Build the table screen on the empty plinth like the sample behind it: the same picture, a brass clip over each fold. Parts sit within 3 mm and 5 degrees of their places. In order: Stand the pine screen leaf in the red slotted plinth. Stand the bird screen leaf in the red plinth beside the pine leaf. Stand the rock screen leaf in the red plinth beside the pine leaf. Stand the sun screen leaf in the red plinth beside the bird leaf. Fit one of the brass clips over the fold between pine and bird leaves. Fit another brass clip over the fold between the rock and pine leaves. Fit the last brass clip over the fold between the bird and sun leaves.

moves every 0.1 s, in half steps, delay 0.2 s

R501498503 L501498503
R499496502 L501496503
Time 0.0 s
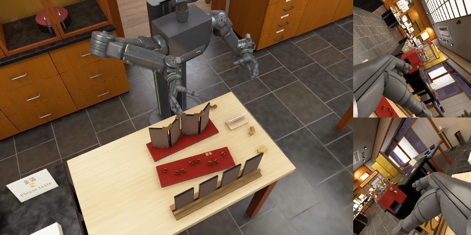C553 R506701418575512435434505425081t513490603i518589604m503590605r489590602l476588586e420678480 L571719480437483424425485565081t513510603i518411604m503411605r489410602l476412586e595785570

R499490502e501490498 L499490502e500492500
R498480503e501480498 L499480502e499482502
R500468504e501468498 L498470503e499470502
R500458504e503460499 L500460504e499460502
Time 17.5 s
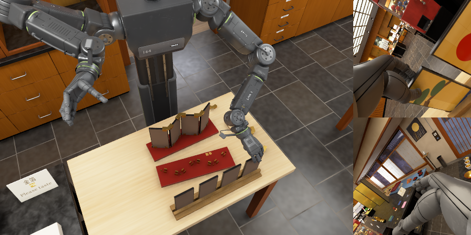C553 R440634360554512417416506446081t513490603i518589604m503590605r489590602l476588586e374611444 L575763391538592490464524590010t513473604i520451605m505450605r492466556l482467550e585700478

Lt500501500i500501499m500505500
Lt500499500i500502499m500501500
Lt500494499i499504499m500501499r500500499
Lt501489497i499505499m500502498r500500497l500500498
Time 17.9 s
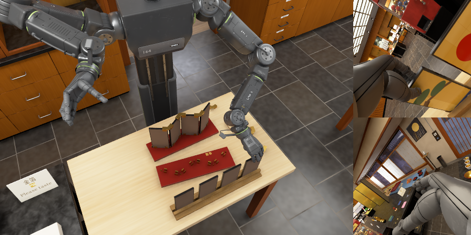C553 R440634360554512417416506446081t513490603i518589604m503590605r489590602l476588586e374611444 L575763391538592490464524590006t513472605i520454606m505454605r492466556l482467550e585699478

L501496503
L501486503t501490497i498507498m500505498
L501470503r500500498l500500498
L499456502r500500498
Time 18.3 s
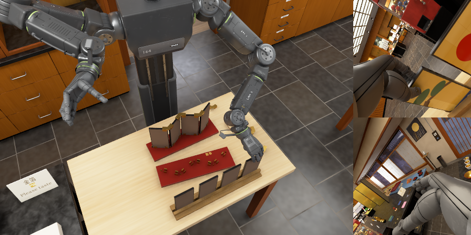C553 R440634360554512417416506446081t513490603i518589604m503590605r489590602l476588586e374611444 L575763391537592490464524590004t513471604i520454606m505453605r492466554l482467548e585699478

L496446503r500500498l501500498
L492442507500502500500
L482446515500508500500m499504498r500500498l500499498
L458464529502518501500e518480513
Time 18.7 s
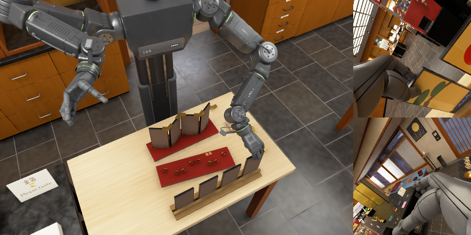C553 R440634360554512417416505446081t513490603i518589604m503590605r489590602l476588586e374611444 L575757391537592490464524590004t513471605i520455606m506454605r492466551l482467546e587697479

L437482543503526502500
L414496550506534501500i499506498r500499498l500500498
L401502554506540501500
L392504549506544501500
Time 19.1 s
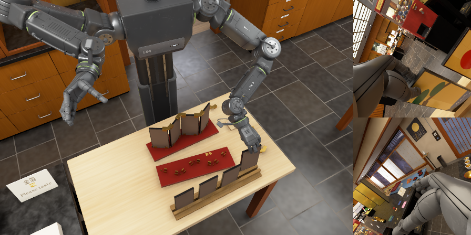C553 R440634360554512417416505446081t513490603i518589604m503590605r489590602l476588586e374611444 L569749395536592487472524593004t513471605i520455606m505454605r492466550l482466544e590694482

L386506544505544503500
L384508535503544502500r500499499l500499500e486512488
L383508528503544502500
L392506517503542499500
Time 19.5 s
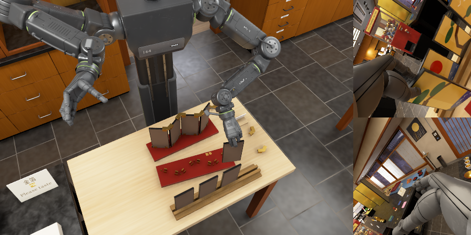C553 R440634360554512417416505446081t513490603i518589604m503590605r489590602l476588586e374611444 L550750403532593482496520598004t513471605i520455606m505454605r492466548l482466543e590695484

L405504510503536499500
L427502507503526499500
L449500505502518501500
L472500505500510500500
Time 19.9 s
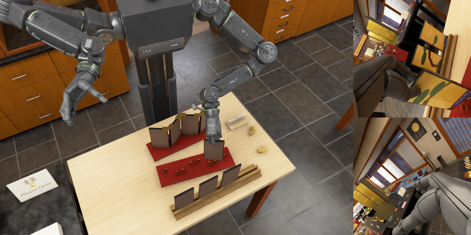C553 R440634360554512417416505446081t513490603i518589604m503590605r489590602l476588586e374611443 L531752406527593476521518596004t513471605i520455606m505454605r492465547l482465543e586698480

hold
hold
hold
hold
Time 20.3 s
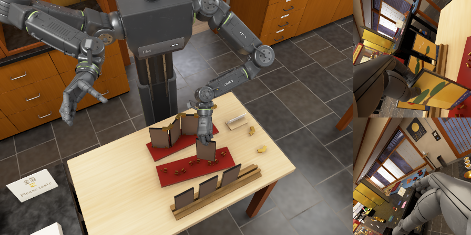C553 R440634360554512417416506446081t513490603i518589604m503590605r489590602l476588586e374611443 L524752406525593475529518594004t513471605i520455606m505454605r492465547l482465543e584700477

hold
hold
L502498501
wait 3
L501504503501500503500
L501510503501498507500
L500514500502496508500
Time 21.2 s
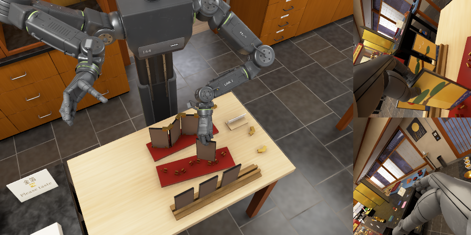C553 R440634360554512417416506446081t513490603i518589604m503590605r489590602l476588586e374611443 L524752406525593475529518594004t513471605i520455606m505454605r492465547l482465543e584700477

L500512500502496508500
L500508500
hold
L499500502499500502500
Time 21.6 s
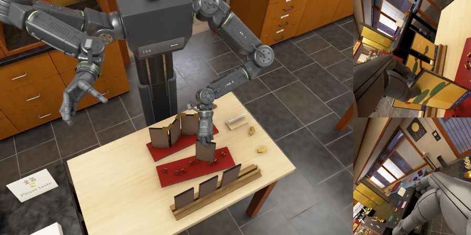C553 R440634360554512417416506446081t513490603i518589604m503590605r489590602l476588586e374611444 L524754406521595477526518595004t513471605i520455606m505454605r492465547l482465543e584700478

hold
L501498503
hold
L501500503
L501502503498500499500
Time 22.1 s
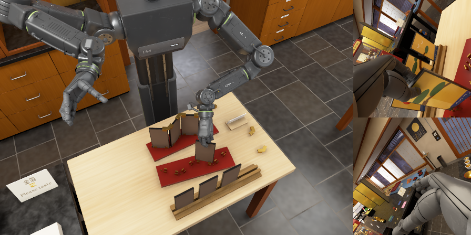C553 R440634360554512417416506446081t513490603i518589604m503590605r489590602l476588586e374611443 L524755405520595476526518595004t513471605i520455606m505454605r492465547l482465543e584701478

hold
L498504503
L498506503
L499508502
L501510503e500500496
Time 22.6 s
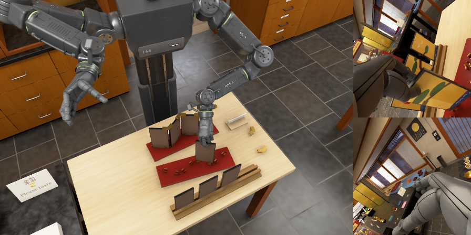C553 R440634360554512417416506446081t513490603i518589604m503590605r489590602l476588586e374611443 L524755406521595476526519595004t513471605i520455606m505454605r492465547l482465543e584701479

L501512503
L501512503
L501514503
hold
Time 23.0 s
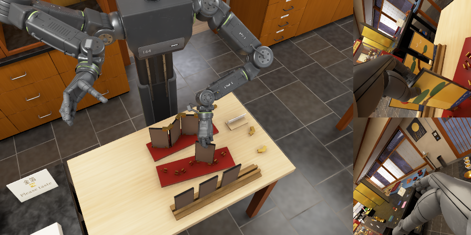C553 R440634360554512417416506446081t513490603i518589604m503590605r489590602l476588586e374611444 L524757406521595476526519595004t513471605i520455606m505454605r492465547l482465543e583702478

hold
hold
hold
L502504501
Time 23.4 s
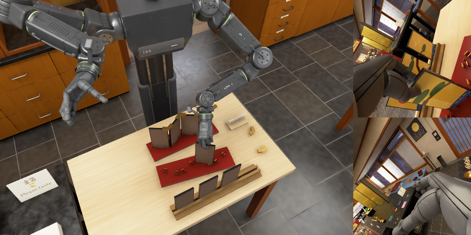C553 R440634360554512417416506446081t513490603i518589604m503590605r489590602l476588586e374611444 L524759406521595476526519595004t513471605i520455606m505454605r492465547l482465543e583702479

L500510500
L499512502t502490497m500503499r499499499
L501512503t502492498i499504498m500502499
Lt501497500i500502500m500501500r500499500
L501504503t500501500i500499500m500499500r501501500
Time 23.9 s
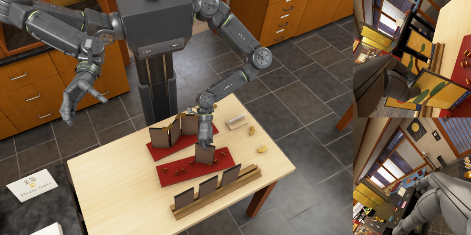C553 R440634360554512417416506446081t513490603i518589604m503590605r489590602l476588586e374611444 L524761405521595476526519595004t513471605i520455606m505454605r492465547l482465543e582703479

Lt500501500i500499500
Lt500502500i500498500m500498500r500501500
Lt500502500i500497500m500497500
Lt500505500i499493500m500494500r500500501l500501501
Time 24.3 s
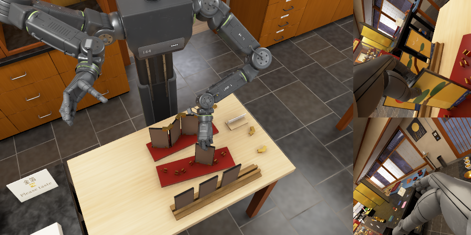C553 R440634360554512417416506446081t513490603i518589604m503590605r489590602l476588586e374611444 L524762406521595476526519595007t513473605i520454606m505453605r492465547l482465543e582703479

Lt500504500i499492500m500494500r500500503l500500502
Lt500501499i500494499r500499504l500501503
Lr500501505l501502504
Ll501502504
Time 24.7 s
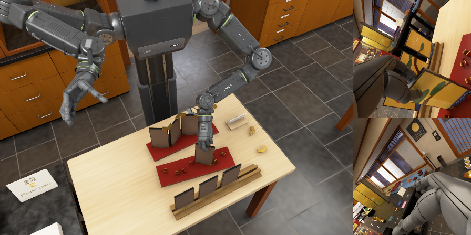C553 R440634360554512417416506446081t513490603i518589604m503590605r489590602l476588586e374611444 L524762405521595476526519595016t513477605i520448606m505448605r492465548l481465544e582703479

Lt500499500r499500503
Lr499500502
Ll500500502
Lr500500501
